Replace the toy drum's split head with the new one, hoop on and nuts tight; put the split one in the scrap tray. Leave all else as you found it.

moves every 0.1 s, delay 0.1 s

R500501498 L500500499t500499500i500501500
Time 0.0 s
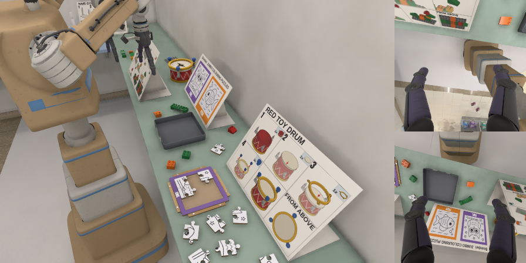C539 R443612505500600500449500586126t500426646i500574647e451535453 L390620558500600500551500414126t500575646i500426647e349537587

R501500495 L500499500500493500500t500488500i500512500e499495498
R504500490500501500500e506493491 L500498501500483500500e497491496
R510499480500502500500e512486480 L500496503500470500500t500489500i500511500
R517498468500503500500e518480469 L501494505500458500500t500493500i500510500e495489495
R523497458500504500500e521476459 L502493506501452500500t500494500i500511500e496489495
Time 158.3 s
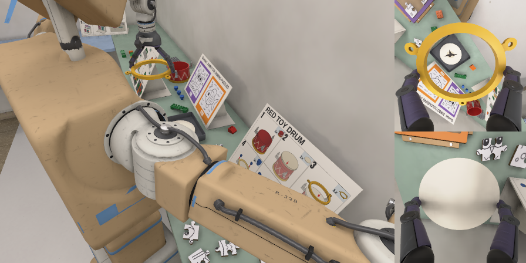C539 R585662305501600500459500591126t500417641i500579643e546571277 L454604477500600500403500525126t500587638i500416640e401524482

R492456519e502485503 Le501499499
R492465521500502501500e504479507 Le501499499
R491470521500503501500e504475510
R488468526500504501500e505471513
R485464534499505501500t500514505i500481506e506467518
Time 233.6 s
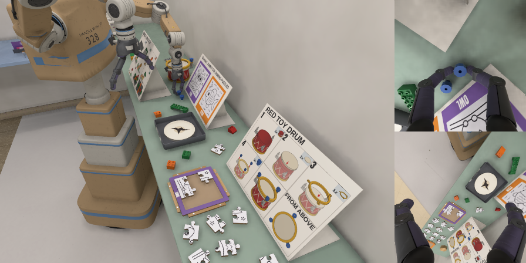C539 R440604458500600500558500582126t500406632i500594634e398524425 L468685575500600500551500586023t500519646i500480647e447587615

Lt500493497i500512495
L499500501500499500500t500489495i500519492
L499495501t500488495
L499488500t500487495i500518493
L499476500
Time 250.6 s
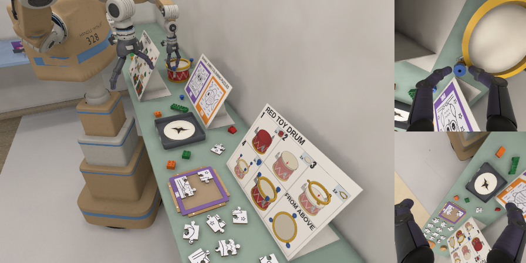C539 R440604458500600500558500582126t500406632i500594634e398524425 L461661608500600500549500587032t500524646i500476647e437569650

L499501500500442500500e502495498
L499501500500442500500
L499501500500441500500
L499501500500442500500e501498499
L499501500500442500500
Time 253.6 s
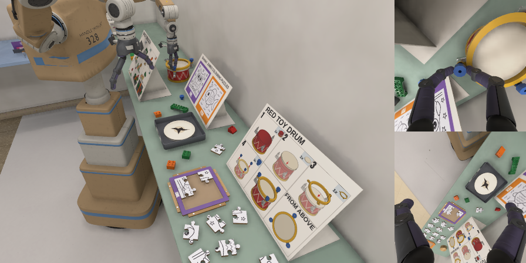C539 R440604458500600500558500582126t500406632i500594634e398524425 L460662608500600500550500587020t500518646i500481646e438565648

L499500500500559500500
L499500500500557500500
L499501500500558500500
L499500500500558499500
L499500500500558499500e499498502
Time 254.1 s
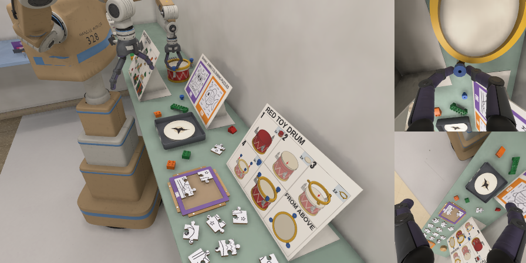C539 R440604458500600500558500582126t500406632i500594634e398524425 L461662608500600500599500511020t500518646i500481646e439563647

L499500500500558500500
L499500500500557500500e499502502
L500500501500558500500
L499501501500558500500
L499501500500558500500
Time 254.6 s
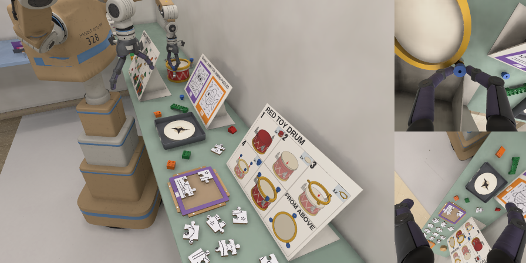C539 R440604458500600500558500582126t500406632i500594634e398524425 L461662609500600500559500419020t500518646i500481646e438563647

L499500500500558500500e500501500
L499500500500558500500
L499501500500557500500
L499500500500554500500e500499500
L500500500500535500500
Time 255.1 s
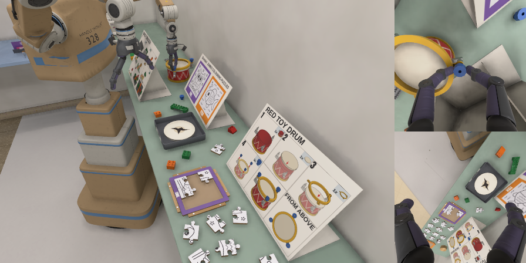C539 R440604458500600500558500582126t500406632i500594634e398524425 L460662608500600500460500408020t500518646i500481646e439562647

L499500500500513500500
L499500500
hold
Lt500491497i500514495
Lt500497499i500505499
Lt500501500i500499500
L499500500500499500500t500503500i500497500
L499500500500495500500t500504500i500496500
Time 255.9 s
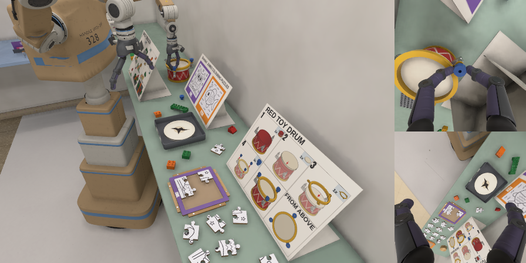C539 R440604458500600500558500582126t500406632i500594634e398524425 L460662608500600500442500418023t500519646i500480647e439562647

L499499500500476500500
L499499500500456499500t500503500
L499499500500444499500t500502500
L499500500500443500500i500499500
L499501500500443500500t500501500
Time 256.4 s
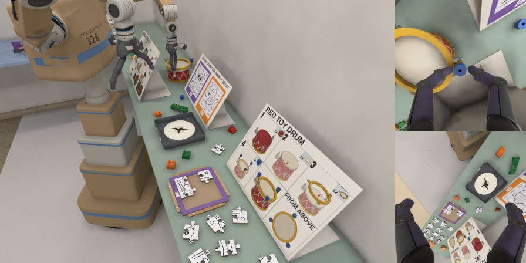C539 R440604458500600500558500582126t500406632i500594634e398524425 L460661608500600500493500400030t500524646i500477647e438564648

L499501500500443500500
L499501500500441500500
L499501500500442500500e500504501
L499501500500442500500
L499501500500442500500
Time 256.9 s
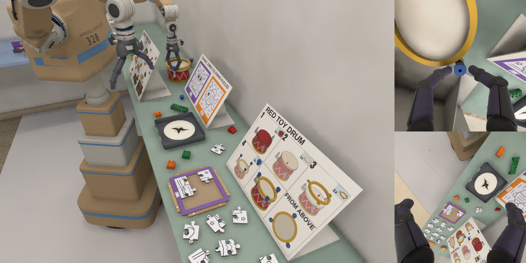C539 R440604458500600500558500582126t500406632i500594634e398524425 L461661608500600500583500444032t500525646i500476647e437568649

L499501500500442500500
L499500500500443500500e500501500
L499500500500442500500e501496499
L499501500500443500500
L499501500500443500500e500500500
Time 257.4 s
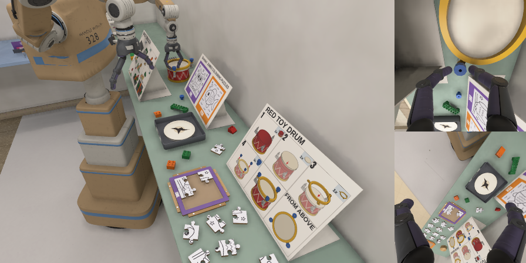C539 R440605458500600500558500582126t500406632i500594634e398524425 L461661608500600500586500552032t500525646i500476647e437569650

L499501500500441500500
L500500500500442500500e501497499
L499501500500442500500
L499500500500443500500
L498501500500443500500e500502500
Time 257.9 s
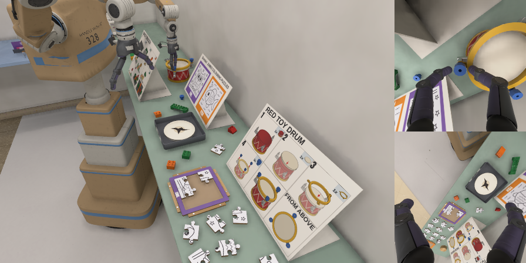C539 R440604458500600500558500582126t500406632i500594634e398524425 L461661608500600500507500600032t500525646i500476647e437569650

L499501500500441500500e502495498
L499501500500443500500
L499501500500442500500
L499501500500443500500e499503501
L499502500500443500500
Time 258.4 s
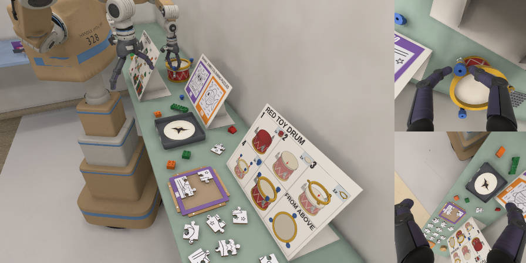C539 R440604458500600500558500582126t500406632i500594634e398524425 L460661608500600500417500556032t500525646i500476647e437570650

L499502500500445500500
L499501500500466500500
hold
L499501500500498499500
hold
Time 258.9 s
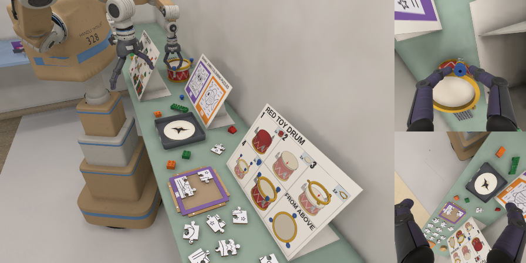C539 R440604458500600500558500582126t500406632i500594634e398524425 L461662608500600500401500488032t500525646i500476647e437572650

hold
Lt500495500i500505500
L499501501500501500500
Lt500495500i500505500
Lt500495500i500505500
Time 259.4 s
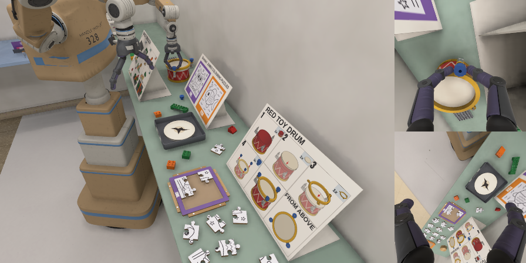C539 R440604458500600500558500582126t500406632i500594634e398524425 L461662609500600500401500489023t500520646i500480647e436572650

L499500500500501500500t500497499i500505498
L499500500500505500500t500492497i500512495
L500501500500524500500t500488495i500519492
L500501500500544500500e503493497
L499500500500555500500t500487495i500518493
L499500500500558500500
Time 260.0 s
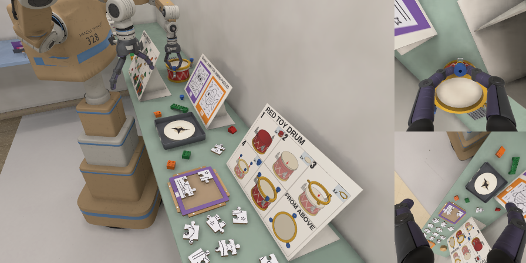C539 R440604458500600500558500582126t500406632i500594634e398524425 L461662609500600500402500521020t500518646i500482646e437571650

L499500500500559500500i500518493
L499500500500558500500e503492497
L499500500500557500500
L499500500500557500500
L499501500500558500500
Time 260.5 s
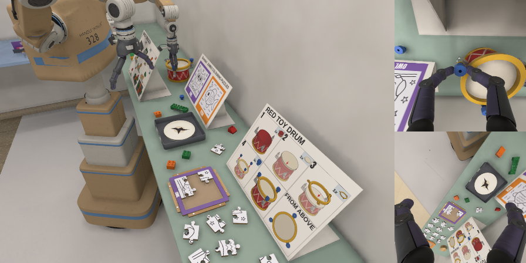C539 R440604458500600500558500582126t500406632i500594634e398524425 L461662609500600500469500595019t500518646i500482646e437568649

L499500500500558500500e502492498
L499500500500559500500
L499500500500558500500
L499501500500558500500
L499500500500558499500e501492497
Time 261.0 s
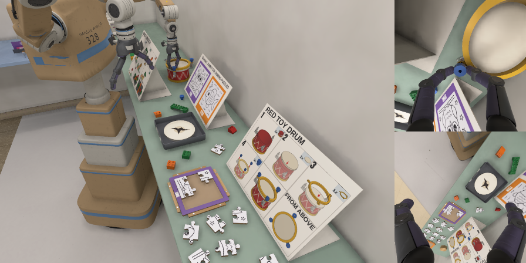C539 R440604458500600500558500582126t500406632i500594634e398524425 L461662609500600500568500574019t500518646i500482646e438565648

L499500500500558499500
L499500500500558500500
L499500500500558500500
L500500500500558500500e500498501
L499500500500557500500
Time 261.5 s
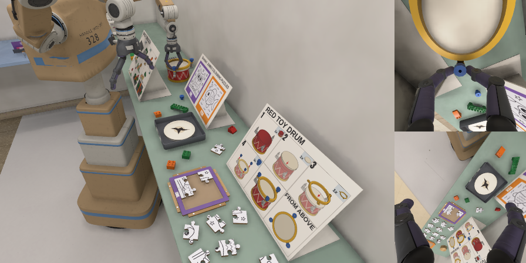C539 R440604458500600500558500582126t500406632i500594634e398524425 L461662609500600500598500478019t500518646i500482646e438562647

L499501500500558500500e500502500
L499501500500559500500
L499500500500558500500
L499500500500559499500e500500499
L499500500500559500500
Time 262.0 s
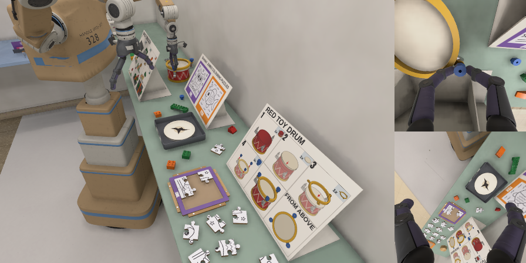C539 R440604458500600500558500582126t500406632i500594634e398524425 L461662609500600500531500405019t500518646i500482646e439562647

L499500500500559500500
L499500500500553500500
L499500500500535500500
L499500500499513500500
hold
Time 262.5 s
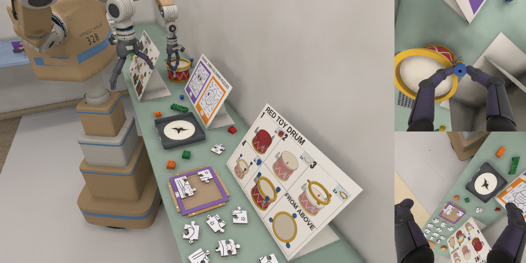C539 R440604458500600500558500582126t500406632i500594634e398524425 L461662609500600500441500419019t500518646i500482646e439561646

L499500500500500500500
hold
Lt500490496i500514495
Lt500497499i500505499
Lt500501500i500499500
Lt500503500i500497500
L499500500500495500500t500504500i500496500
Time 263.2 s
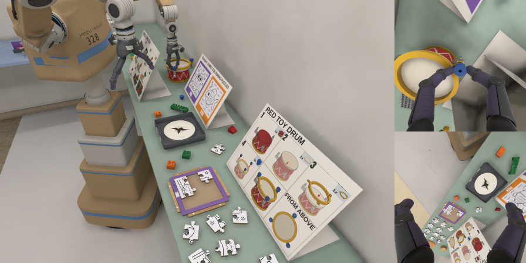C539 R440604458500600500558500582126t500406632i500594634e398524425 L461662609500600500441500419021t500519646i500481647e439561646

L499499500500476500500
L499499500500455500500t500503500i500497500
L499499500500444500500
L499500501500442500500
L499501500500442500500t500501500i500499500
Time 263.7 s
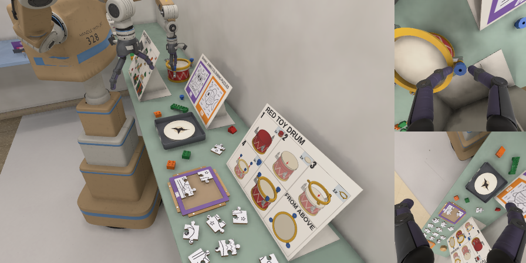C539 R440604458500600500558500582126t500406632i500594634e398524425 L461661609500600500502500400031t500524646i500477646e438564648

L499501500500442500500
Re500500500 L499501500501441500500e500503500
L499500500501443500500
L499500499500441500500
L499501500500441500500
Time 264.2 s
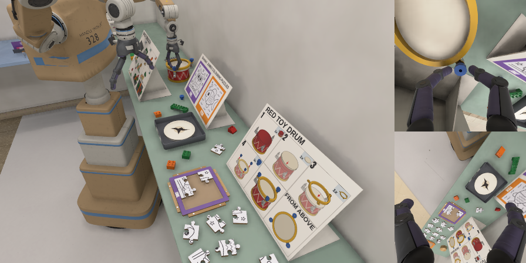C539 R440604458500600500558500582126t500406632i500594634e398524425 L461661609500600500582500443032t500525646i500476646e438566649

L499501500500442500500
L499501500500441500500e501503500
L499501500500442500500
L499500500500441500500
L499501500500442500500e500499500
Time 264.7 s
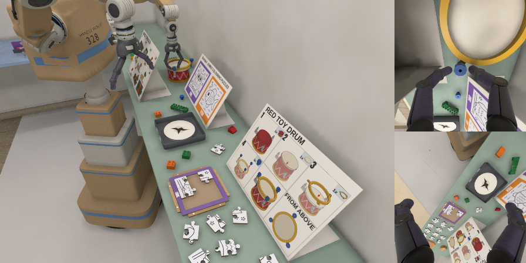C539 R440604458500600500558500582126t500406632i500594634e398524425 L461661608500600500589500545032t500525646i500476646e437569650

L499501500500442500500
L499500500500441500500e500499500
L499501500500441500500
L500500500500442500500e501498499
L499501500500441500500e502496498
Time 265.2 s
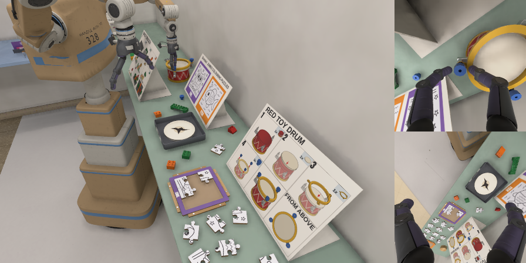C539 R440604458500600500558500582126t500406632i500594634e398524425 L461661608500600500495500600032t500525646i500476646e437570650

L499501500500441500500
L499501500500442500500
L499502501500441500500e500499500
L499502501500446500500
L499501500500466500500
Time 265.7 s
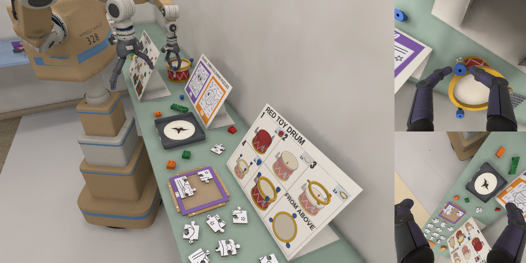C539 R440604458500600500558500582126t500406632i500594634e398524425 L461661609500600500415500553032t500525646i500476646e437570650

L499501500500485500500
hold
hold
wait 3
L498501500
hold
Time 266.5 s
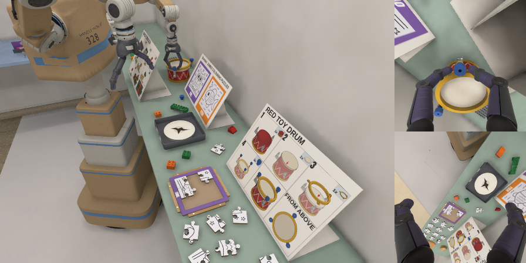C539 R440604458500600500558500582126t500406632i500594634e398524425 L461662609500600500403500524032t500525646i500476646e437570650

L499501500
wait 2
Lt500495500i500505500
L500501500500501500500
hold
Lt500495500i500505500
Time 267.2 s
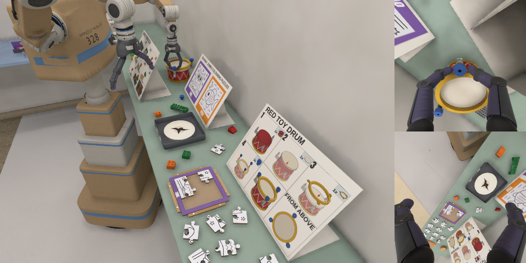C539 R440604458500600500558500582126t500406632i500594634e398524425 L461662609500600500403500525026t500521646i500479647e437570650

L499500499500501499500t500498499i500504499
L499500500500505499500t500493497i500511496
L499501500500523500500t500489496i500517493e500493499
L499501500500542500500t500488495i500518492
L500500499500553500500t500488496i500518493
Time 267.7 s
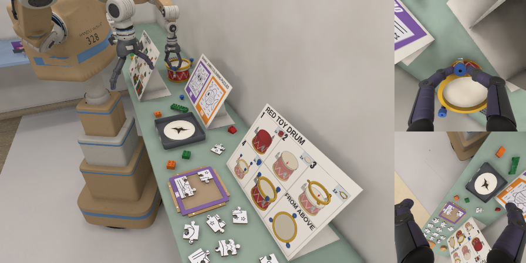C539 R440604458500600500558500582126t500406632i500594634e398524425 L461662609500600500408500538020t500519645i500482646e437569650

L499500500500555500500
L499500500500556500500t500488496
L499500500500556500500e502491498
L499500500500555500500
L499500500500555500500
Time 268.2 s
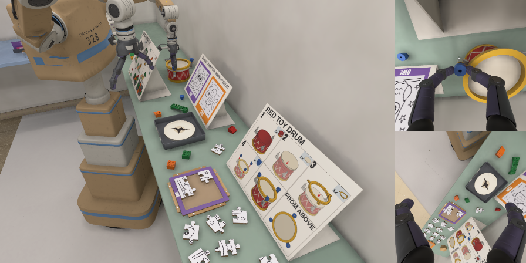C539 R440604458500600500558500582126t500406632i500594634e398524425 L461662609500600500490500599019t500518645i500482646e438566648

L499500500500557500500
L499500500500555500500
L499500500500555500500e502492495
L499501500500555500500
L499500500500556499500
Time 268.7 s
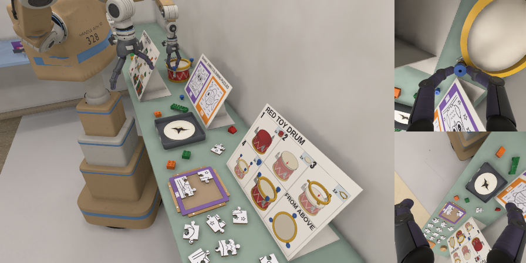C539 R440604458500600500558500582126t500406632i500594634e398524425 L461662608500600500572500569019t500518645i500482646e438564647

L499500500500555499500e500500499
L499500500500555500500
L499501500500555500500
L500501500500556500500e500501501
L500500501500552500500
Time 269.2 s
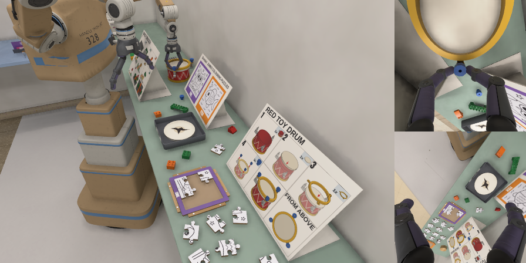C539 R440604458500600500558500582126t500406632i500594634e398524425 L461662608500600500597500476019t500518645i500482646e438562647

L499500501500533500500
hold
L499500500500502499500
hold
hold
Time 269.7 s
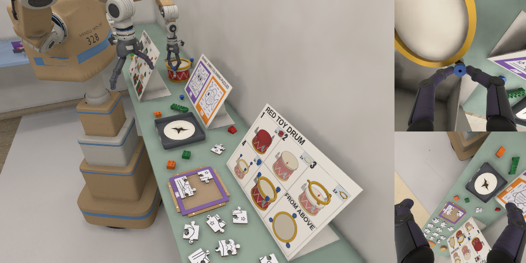C539 R440604458500600500558500582126t500406632i500594634e398524425 L461662609500600500574500433019t500518646i500482646e438563647

hold
hold
L499500500500514500500t500481492i500527487
L499500500500527500500t500476489i500534482
L499501499500533500500t500476488i500535481
L499501500500534500500t500476488e500502500
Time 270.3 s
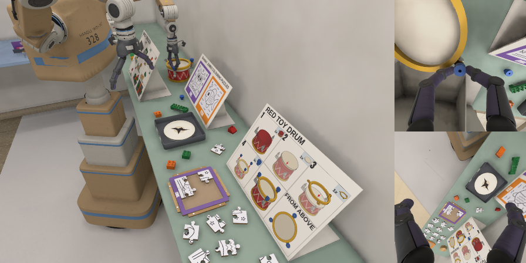C539 R440604458500600500558500582126t500406632i500594634e398524425 L461662609500600500555500417018t500517645i500482646e438562647

L499500500500533500500
L499500500500534500500i500536481
L499500500500534500500
L499500500500534500500e500499500
L499500500500533500500e499503503
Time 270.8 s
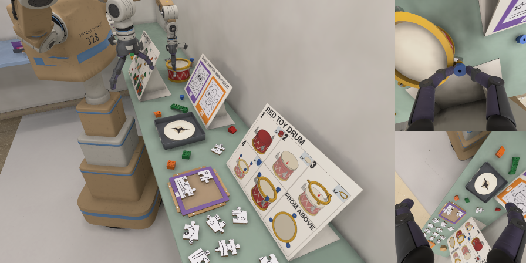C539 R440604458500600500558500582126t500406632i500594634e398524425 L461662609500600500498500400018t500517645i500482646e439562647

L499500500500531500500
L500500500500520500500
hold
hold
hold
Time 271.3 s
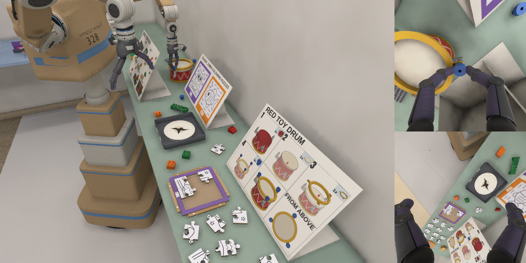C539 R440604458500600500558500582126t500406632i500594634e398524425 L461662609500600500463500407019t500518645i500482646e439563647

Lt500488495i500519492
Lt500501500i500501500
Lt500502500i500498500
Lt500504500i500496500
L499495500t500505500i500494500
L499490500t500506500
L499485500t500504500
L499483499500498500500
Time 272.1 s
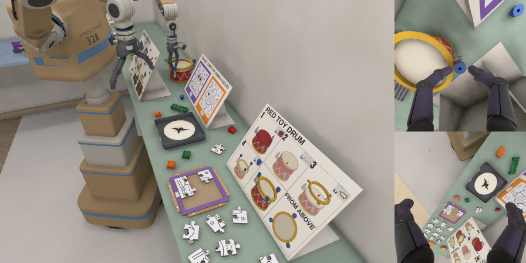C539 R440604458500600500558500582126t500406632i500594634e398524425 L461659608500600500463500407032t500525646i500476646e438561647

L500487494500494500500
L502492487500487500500
L506496475500476500500
L509498464500465500500
L510500456500458500500
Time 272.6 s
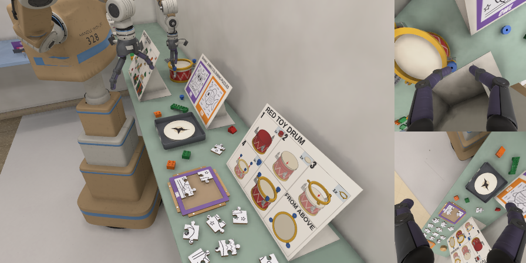C539 R440604458500600500558500582126t500406632i500594634e398524425 L463653601500600500488500401034t500526646i500475646e440559644

L512500450500452500500
L512501448500450500500e515504452
L512504448500449499500e512502448
L512509450500451499500e509507450
L511515453500454499500
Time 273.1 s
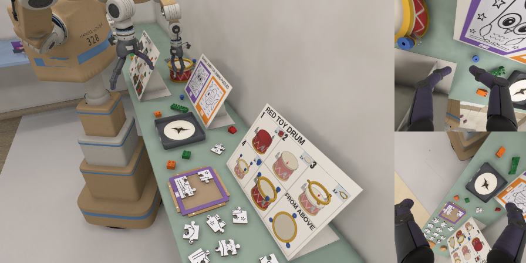C539 R440604458500600500558500582126t500406632i500594634e398524425 L470654575500600500569501427034t500526646i500475646e448562621

L507525466500466499500
L504532480499479499500
L502538492499490499500
L501538499
L500530501
